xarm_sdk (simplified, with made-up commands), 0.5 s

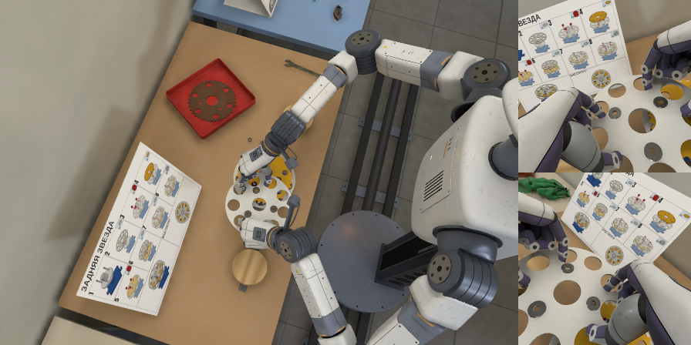R 533 52 152, -17 29 -94, 87 50 0, 33, tips 16 13 124, 15 78 125, 6 44 63, -10 42 56, -22 42 51. L 496 159 151, 5 -34 -94, -99 -17 1, 33, tips 15 -14 124, 15 -78 125, 6 -45 63, -10 -43 56, -22 -41 51. Base. Camera 449 434 1321, 7 -34 -94, -96 -29 4
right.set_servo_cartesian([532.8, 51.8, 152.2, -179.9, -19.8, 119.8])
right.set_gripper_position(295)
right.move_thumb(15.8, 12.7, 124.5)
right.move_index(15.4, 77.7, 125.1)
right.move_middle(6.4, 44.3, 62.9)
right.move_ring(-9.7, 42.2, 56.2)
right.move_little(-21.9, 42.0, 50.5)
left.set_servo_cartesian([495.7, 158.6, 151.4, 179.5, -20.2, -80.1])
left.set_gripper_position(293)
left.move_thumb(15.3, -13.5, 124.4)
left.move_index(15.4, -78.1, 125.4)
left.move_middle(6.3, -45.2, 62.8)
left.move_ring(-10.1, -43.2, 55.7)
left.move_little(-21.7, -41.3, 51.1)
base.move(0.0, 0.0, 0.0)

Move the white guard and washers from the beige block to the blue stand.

right.set_servo_cartesian([546.2, -52.8, 143.0, -179.4, -19.7, 119.6])
right.set_gripper_position(163)
right.move_thumb(16.2, 25.0, 123.1)
right.move_index(16.2, 65.7, 123.4)
right.move_ring(-9.8, 42.4, 56.1)
right.move_little(-21.6, 42.1, 50.4)
left.set_servo_cartesian([508.2, 55.1, 141.7, 179.6, -20.1, -80.1])
left.set_gripper_position(158)
left.move_thumb(15.5, -25.7, 122.5)
left.move_index(16.1, -66.1, 123.7)
left.move_middle(6.4, -44.4, 62.6)
left.move_ring(-10.2, -43.5, 55.5)
left.move_little(-21.3, -40.9, 51.2)
base.move(0.1, -0.1, 0.0)
